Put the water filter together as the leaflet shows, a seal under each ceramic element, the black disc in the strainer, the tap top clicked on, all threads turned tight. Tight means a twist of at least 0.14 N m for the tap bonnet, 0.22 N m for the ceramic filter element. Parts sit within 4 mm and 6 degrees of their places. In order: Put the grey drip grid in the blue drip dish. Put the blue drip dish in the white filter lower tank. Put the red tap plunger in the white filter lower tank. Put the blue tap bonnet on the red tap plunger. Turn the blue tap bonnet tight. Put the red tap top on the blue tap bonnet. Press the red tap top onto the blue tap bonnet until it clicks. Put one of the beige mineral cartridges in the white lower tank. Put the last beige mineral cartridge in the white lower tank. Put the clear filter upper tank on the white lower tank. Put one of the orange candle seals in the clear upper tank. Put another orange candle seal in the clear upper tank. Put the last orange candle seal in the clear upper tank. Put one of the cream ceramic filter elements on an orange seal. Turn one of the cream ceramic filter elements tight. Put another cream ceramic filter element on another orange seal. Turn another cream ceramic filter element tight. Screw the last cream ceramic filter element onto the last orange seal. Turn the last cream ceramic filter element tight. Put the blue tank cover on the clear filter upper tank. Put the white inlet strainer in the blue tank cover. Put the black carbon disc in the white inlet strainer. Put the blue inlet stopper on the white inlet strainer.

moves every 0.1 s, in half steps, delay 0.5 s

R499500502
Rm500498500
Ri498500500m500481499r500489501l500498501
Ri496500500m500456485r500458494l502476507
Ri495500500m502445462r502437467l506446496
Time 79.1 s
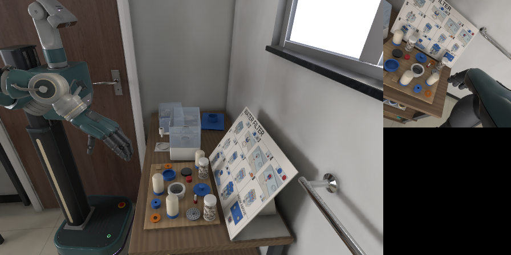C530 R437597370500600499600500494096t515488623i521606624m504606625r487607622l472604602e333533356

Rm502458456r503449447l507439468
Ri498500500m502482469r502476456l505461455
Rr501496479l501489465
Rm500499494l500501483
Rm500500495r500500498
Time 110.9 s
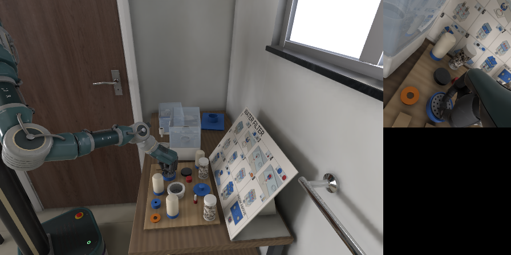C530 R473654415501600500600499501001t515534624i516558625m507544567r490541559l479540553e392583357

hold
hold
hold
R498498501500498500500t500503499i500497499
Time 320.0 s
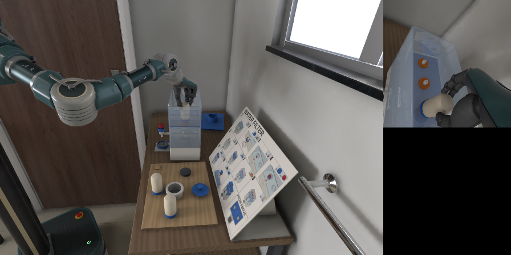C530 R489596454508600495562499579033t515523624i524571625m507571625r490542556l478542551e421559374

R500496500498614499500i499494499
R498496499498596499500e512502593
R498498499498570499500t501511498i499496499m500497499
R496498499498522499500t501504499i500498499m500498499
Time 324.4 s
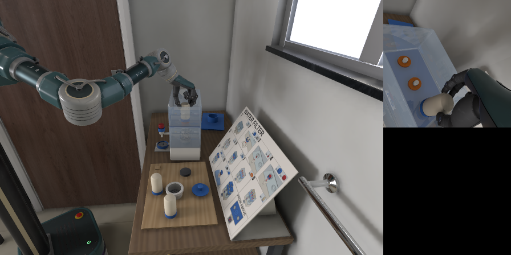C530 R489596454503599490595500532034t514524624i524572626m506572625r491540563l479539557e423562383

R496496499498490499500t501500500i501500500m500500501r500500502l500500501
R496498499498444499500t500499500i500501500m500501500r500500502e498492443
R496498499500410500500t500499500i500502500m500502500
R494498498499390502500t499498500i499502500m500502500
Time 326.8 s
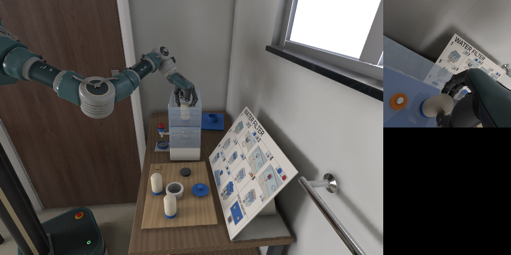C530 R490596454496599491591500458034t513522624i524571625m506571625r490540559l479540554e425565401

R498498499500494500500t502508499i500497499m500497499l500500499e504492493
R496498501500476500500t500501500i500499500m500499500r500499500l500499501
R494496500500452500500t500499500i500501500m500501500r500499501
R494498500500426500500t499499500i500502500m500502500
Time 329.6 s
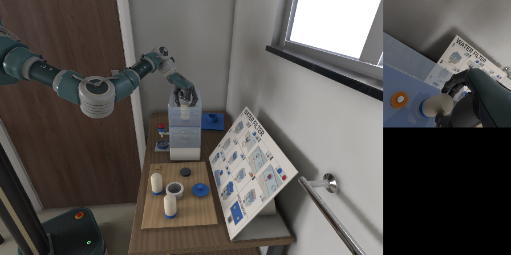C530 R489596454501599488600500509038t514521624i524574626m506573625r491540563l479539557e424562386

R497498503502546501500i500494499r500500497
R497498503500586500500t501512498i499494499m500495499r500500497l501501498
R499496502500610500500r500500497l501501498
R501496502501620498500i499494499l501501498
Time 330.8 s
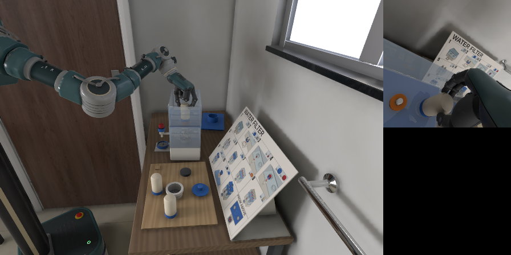C530 R489596455496599491590500456034t513523624i524572625m506572625r490540559l479540553e425565400

R494498500500388500500t501500500i500496500m501496500r500500506l501499505
R496498501502410501500i500495500
R496498501502448499500i499500500m500498500e497482474
R496498501502500499500t501505500i499500500l500500501
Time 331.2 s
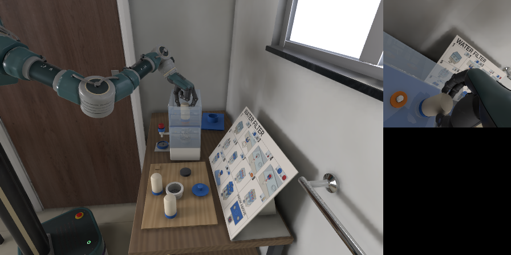C530 R489596455500599489600500498037t514521624i524574625m506573625r490540560l478540554e424562386

R496498501502546501500t501510499i499498500m500499499r500500498l500500498
R497500503500586500500t501510498i500496499m500497498r500500497
R501498504500610500500t502510498i500495499m500496499l501500497
R501498504500620500500t502510498m500496499r500500497
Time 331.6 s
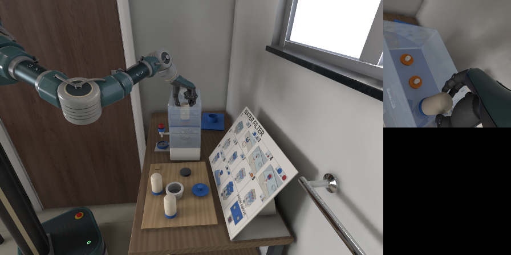C530 R489596454507599491575501566037t515521624i524573625m506571625r490540566l479539559e422558375

R501498502499614498500t503512497i499495499m500495499r500500497l501501498
R499496502499592498500m500496499l500500498
R498496501498556499500t502507499i500497500m500498500r500500499l500500499
R498496499498502499500t501501500i501500500m500499500r500500501l500499501e503494503
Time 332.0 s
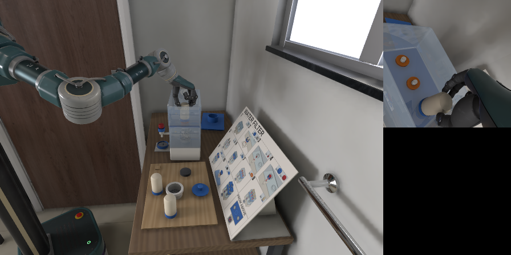C530 R489596454503599489596500529034t514523624i524573625m506571625r490540563l479539557e423561383

R498496499498452499500t500499500i500501500m500501500e499490454
R496498499500412500500t500499500i500502500m500502500
R496498501500390500500t500499500i500503500m500503500
R494498500500380500500t500498500
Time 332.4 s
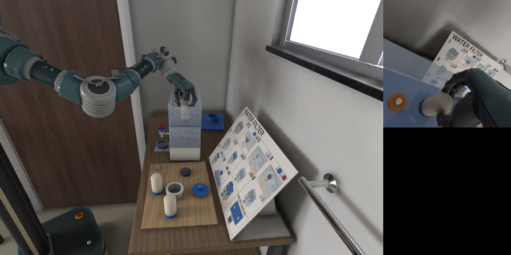C530 R489596454496599490591499458033t513523624i523573625m506571625r490540561l479539555e425564400

R494498500502388501500t501500500i500496500m500496500r500500504l500500504
R496498499502410501500
R496498501502448499500t501500500m500501500e497482474
R496498501502498499500t501504500i499500500m500500499
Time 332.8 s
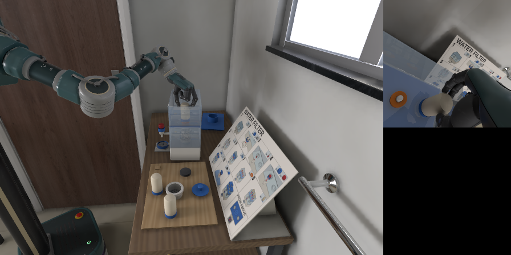C530 R489596454501599488600500509038t514521624i524575625m506573625r491540562l479539556e424562386

R496498501500546500500t501509499i499498500m500498499r500501498l500501498
R498498501500586500500t501514497i499496499m500494498r500500497l501500497
R501498502500612500500t502511498i500494499m500495499l501500497
R501498502500622500500t502512498i500493499m500494499r499500497l501501497
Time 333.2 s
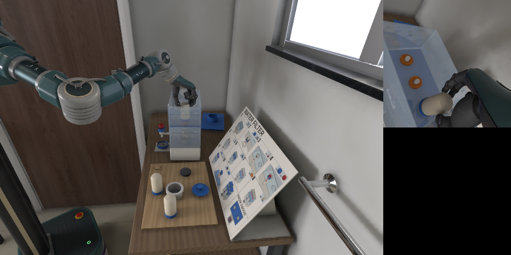C530 R489596454507599491575501566036t515521624i524573625m506571625r491540565l479539560e422558375

R501498502499614498500r499500497l501500497
R498498501499592498500l500500498
R498496499498564499500t503513497r500501497l500500498
R498496499498532499500
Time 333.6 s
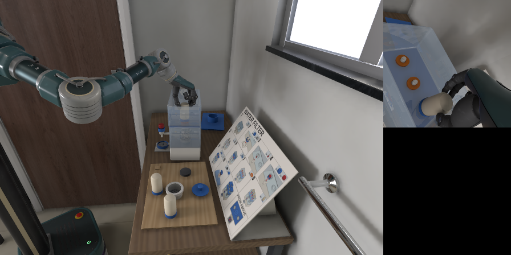C530 R489596454503599489596500529034t514524624i523573625m506571625r491540563l479539557e423561383

Rt504513497r500501497l500501498
hold
hold
R498498501500480500500t502508498i499497499m500497499e502492480
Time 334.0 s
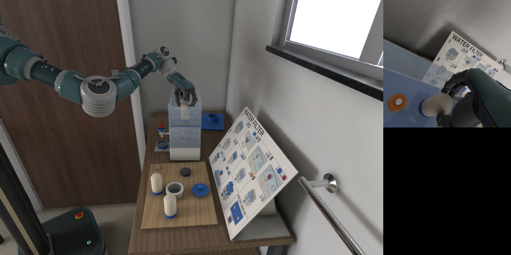C530 R489596454496599490589500454033t513523624i524572625m506570625r490540560l479539554e425564401

R498498501500454500500t500501500i500499500m500499500r500500501
R496498501500426500500t499499500i500501500m500501500l500500501
R496498501500406500500t499499500i500501500m500502500
R493498502500396500500t499498500i500502500m500503500
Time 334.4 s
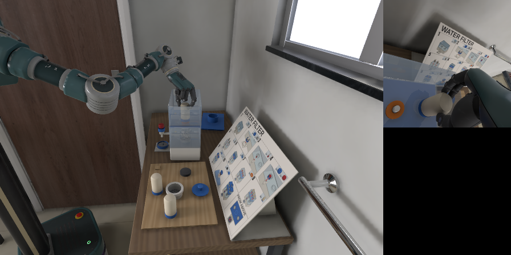C530 R489596454495599490587499450033t514523624i524572625m506570625r490541557l478540552e425564402

R493498502502394501500t500497500i500502500m500503500
R494498500502394501500t500497500i500503500m500503500
R496498499502400501500t501504500i500497500m501500500r500499508l501499507
R496498499502420501500i500495500m501500500
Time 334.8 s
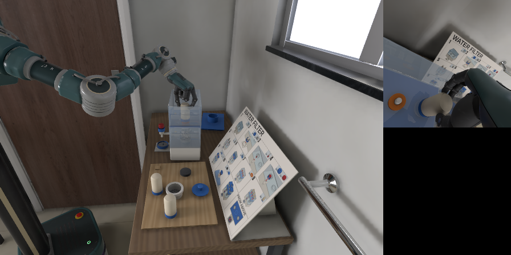C530 R489596454499599488599499487036t514521624i524573626m506571625r490541558l478540553e424563389

R498498499502446501500t501505500e500486487
R498498499502488501500t501502500i500499500m500499500l500500501
R498498499500530500500t500506499i499497499m499496499r500500499l500500499
R496500501500570500500t500511498i499495499m499494499r500500497l500500497e501520519
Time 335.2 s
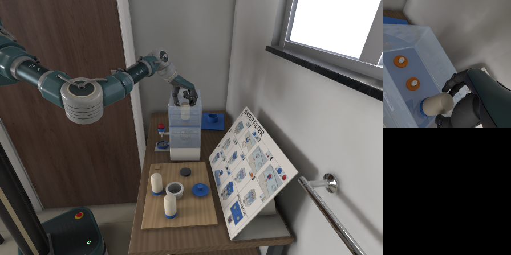C530 R489596455507599490580501560042t514519624i524576626m506575625r490541558l478540553e422558375

R498500501500596500500t501512497l501500497
R499498502501610498500t501512497i499493498m500493498r500500497
R499498502499614498500i499492498r500500497l501501498
R500498500498616499500l500500498
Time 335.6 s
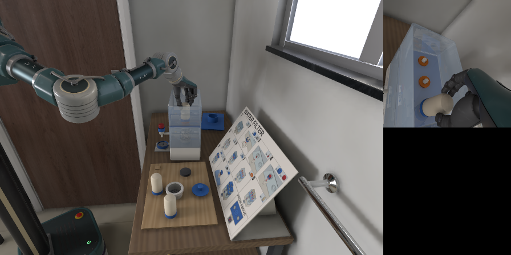C530 R489596454508599493562501578037t515522625i524573626m507574625r490540566l479539560e422557374

R498498499498612499500t501513497i499493499r500500497l500500498
R498496499498594499500i499494499r500500497l500500498
R496496499498566499500t501510498i499495499m500496499r500500498
R496496499498516499500t501503500i500498500m500499500r500500501l500500501e504494516
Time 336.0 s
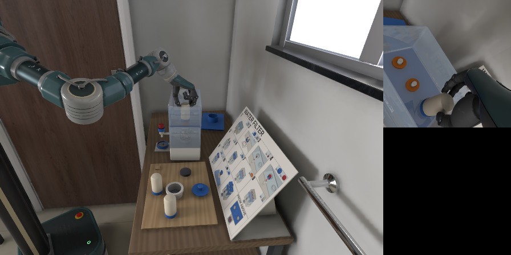C530 R489596455501599489599500510034t515524624i524572625m506573625r490540562l479540556e423563385

R496496499498466499500t500499500i500501500m500501500
R497498497500426500500t500499500i500501500m500501500
R494500498500400500500t499498500i500502500m500502500
R494498500500386500500i500502500m500502500
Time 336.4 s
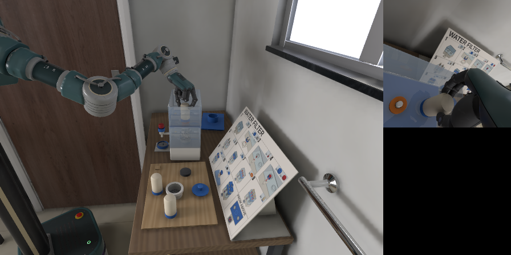C530 R489596455495599491587499450034t514524624i524572625m506572625r490540559l479540554e425565404

R493498502500384500500m500501500e485472408
R495498503500388500500
R496498501502394501500t501503500i500498500m500498500r500500505l500499505
R496498501502414501500t501504500i500495500m500496500
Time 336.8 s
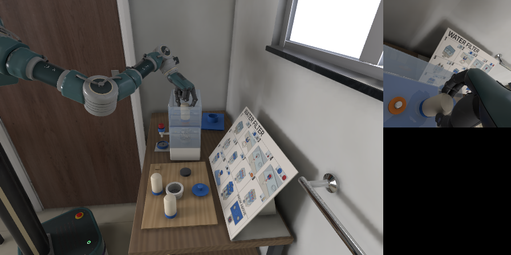C530 R489596454498599489598499478037t515521624i524573625m506574625r490540561l479540555e424564391

R498498499502438499500m500495500
R498498501502482501500i499499500m500499500
R496498501502524501500t500507498i499498499m500499499r500501499l500501499
R496498501500566500500t500513497i499496499m500497498r500500497l501500497
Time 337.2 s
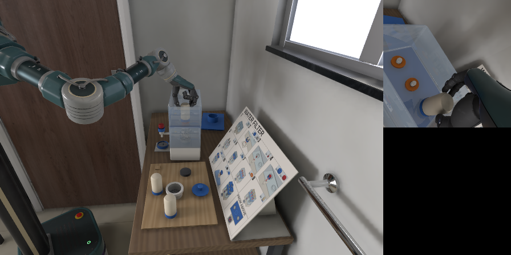C530 R489596454507599490577501564039t514521624i524575625m506575625r490540562l479539556e422559375

R498498501500594500500t501513497i499495499m500495498l501501497e505528539
R499498504501608498500i499493499m500493499r500500497
R501498502501614498500r500500497l501500497
R500496500498616499500l500500498
